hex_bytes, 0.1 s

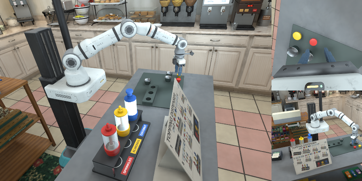R 282 593 1141, -1 100 1, 18 1 -98, 51. Base. Camera 690, -3 54 84, 100 6 0

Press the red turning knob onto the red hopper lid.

8237DC8788008037ED89C800800800
